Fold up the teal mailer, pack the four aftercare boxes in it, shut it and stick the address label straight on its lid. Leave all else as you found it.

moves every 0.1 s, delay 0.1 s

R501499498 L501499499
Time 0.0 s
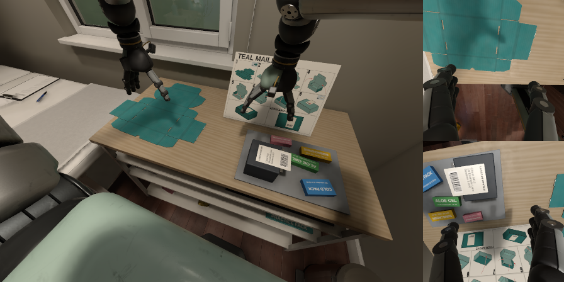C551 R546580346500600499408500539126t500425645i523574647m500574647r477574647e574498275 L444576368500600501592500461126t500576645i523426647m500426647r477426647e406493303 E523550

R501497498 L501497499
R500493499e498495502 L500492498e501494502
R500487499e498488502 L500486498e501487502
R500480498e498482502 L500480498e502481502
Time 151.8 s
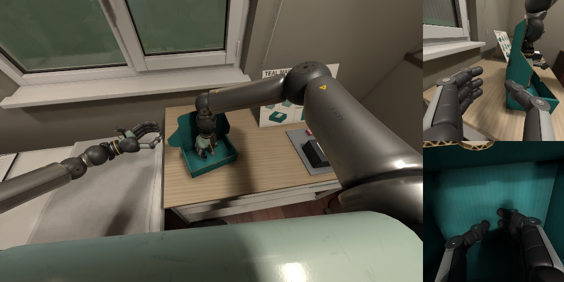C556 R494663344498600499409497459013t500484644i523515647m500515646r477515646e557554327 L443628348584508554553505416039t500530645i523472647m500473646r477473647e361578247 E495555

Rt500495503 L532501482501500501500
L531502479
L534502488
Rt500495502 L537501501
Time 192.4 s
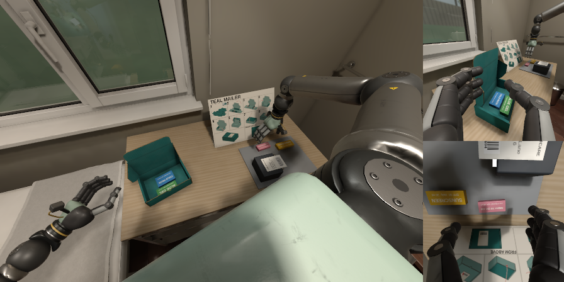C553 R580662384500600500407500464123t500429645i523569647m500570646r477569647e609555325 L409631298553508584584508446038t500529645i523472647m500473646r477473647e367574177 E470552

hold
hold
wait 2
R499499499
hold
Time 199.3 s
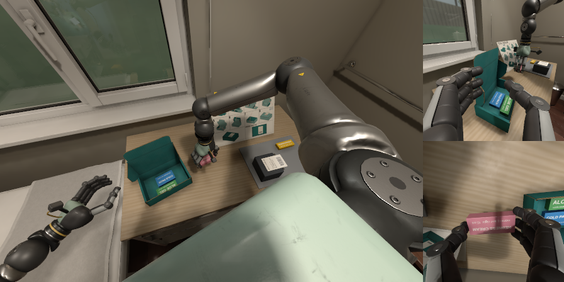C553 R491662343500600500414500448079t500447645i523543647m500544647r477540646e556557349 L409630298553508584584508446038t500529645i523472647m500473646r477473647e367573176 E470552

R447504472
R449504472e442508490
R451504473e446506487
R456504476e452507485
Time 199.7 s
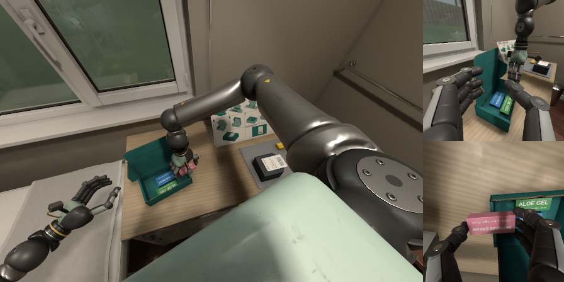C553 R467664330500600500415500447079t500448645i523543647m500544647r477540646e531561346 L409631298553508584584508447038t500529645i523472647m500473646r477473647e368574176 E470552

R464504479
R477502487
R492501494
hold
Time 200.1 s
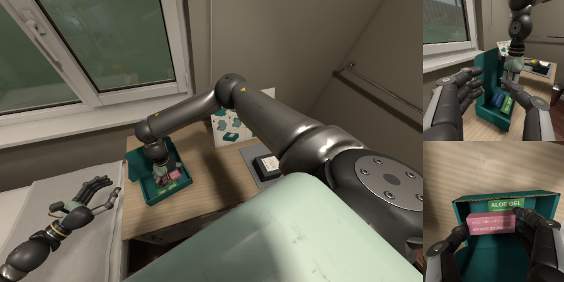C553 R451666322500600500415500447079t500448645i523543647m500544647r477540646e515564341 L410631298553508584584508447038t500529645i523472647m500473646r477473647e368574177 E470552

hold
hold
hold
hold
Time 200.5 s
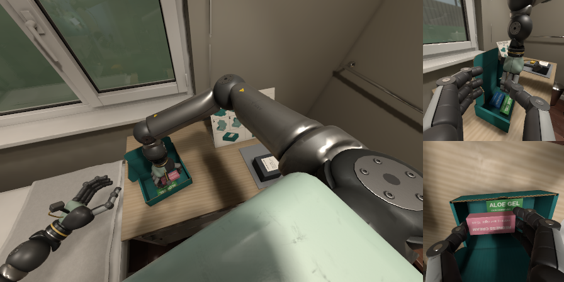C553 R450666322500600500415500447079t500448645i523543647m500544647r477540646e515564341 L410631298553508584584508446038t500529645i523472647m500473646r477473647e368574177 E470552

R502499500
hold
hold
hold
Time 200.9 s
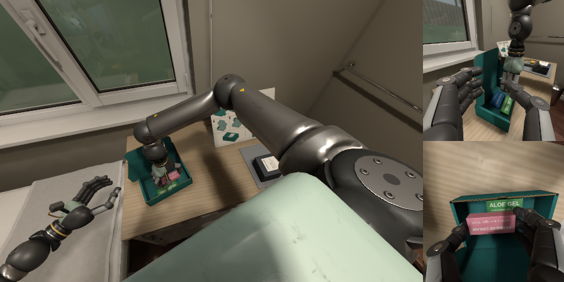C553 R451666322500600500415500447079t500448645i523543647m500544647r477540646e515564341 L410631298553508584584508446038t500529645i523472647m500473646r477473647e368574177 E470552

hold
R491511495
R482523490
R482532490
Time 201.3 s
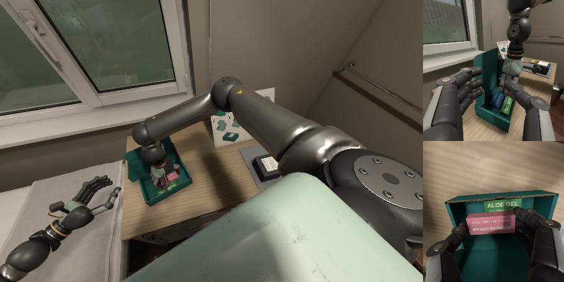C553 R447671320500600500415500447079t500448645i523543647m500544647r477540646e510568338 L409631298553508584584508446038t500529645i523472647m500473646r477473647e368574177 E470552

R489533494
R496528498
R501521500
R502511500
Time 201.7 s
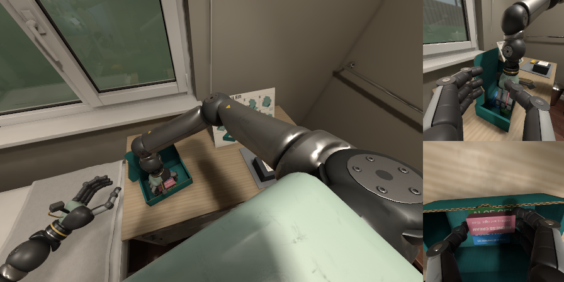C553 R444683319500600500415500447079t500448645i523543647m500544647r477540646e507574334 L410631298553508584584508446038t500529645i523472647m500473646r477473647e368574177 E470552

hold
hold
hold
Rt500505501i500497500m500496500r500498500
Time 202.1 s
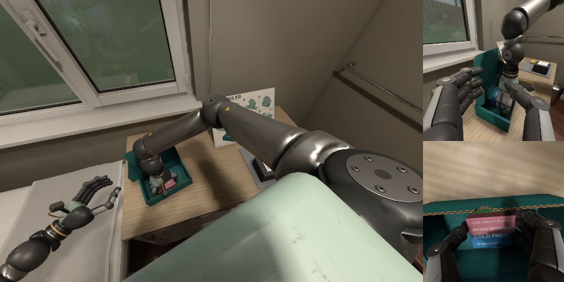C553 R443684319500600500415500447079t500447645i523543647m500544647r477540646e506576333 L410631298553508584584508446038t500529645i523472647m500473646r477473647e368574177 E470552

Rt500501500i500500501m500501500r500501500
R501501499500500500500t500499500i500501500
Ri500501500m500501500r500501500
Rt500499500i500501500m500501500r500501500
Ri500501500r500502500
Rt500496500i500505500m500505500r500506500
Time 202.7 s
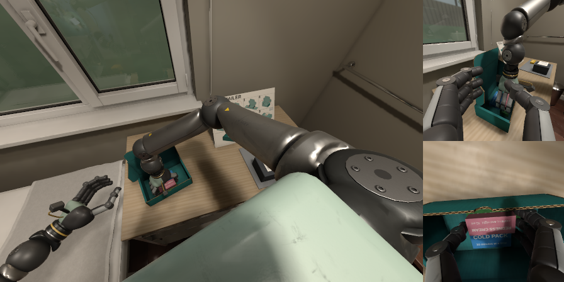C553 R443685318500600500415500447084t500445645i523545647m500546647r477541646e506576333 L410631298553508584584508446038t500529645i523472647m500473646r477473647e368574177 E470552

Rt500493500i500510500m500509500r500515500
Rt500491500i500512500m500511500r500517500
Rt500490500i500513500m500512500r500515500
Rt500491500i500512500m500512500r500512500
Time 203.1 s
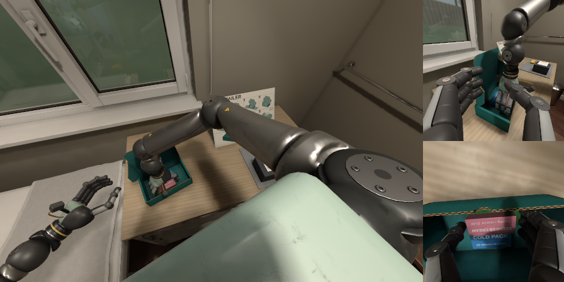C553 R443685318500600500415500447100t500438645i523555647m500556647r477556647e506576333 L410631298553508584584508446038t500529645i523472647m500473646r477473647e368574177 E470552

Rt500492501i500512500m500511500r500511500
Rt500492501i500511499m500509500r500511500
Ri500508500m500507500r500509500
Rt500495500i500505500m500506500
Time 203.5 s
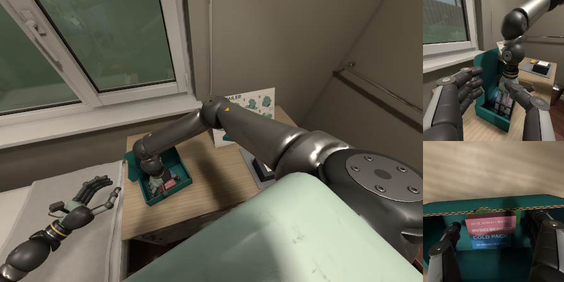C553 R443685318500600500415500447124t500428646i523570647m500569647r477571647e506576333 L410631298553508584584508446038t500529645i523472647m500473646r477473647e368574177 E470552

Rt500498499i500502500r500501500
Rt500499499
hold
R502489500
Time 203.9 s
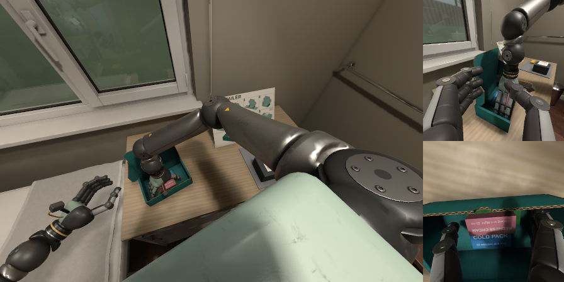C553 R443685318500600500415500447126t500425645i523574647m500574647r477574647e506576333 L410631298553508584584508446038t500529645i523472647m500473646r477473647e368574177 E470552

R504472501e501482507
R512460504e511473514
R526456509
R541465517
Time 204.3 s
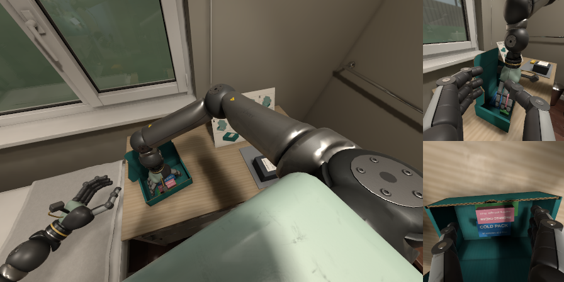C553 R447672320500600501415500447126t500425645i523574647m500574647r477574647e509569337 L410631298553508584584508446038t500529645i523472647m500473646r477473647e368574177 E470552

R552482525
R558495530
R558499531e554493513
R558499529e554491509
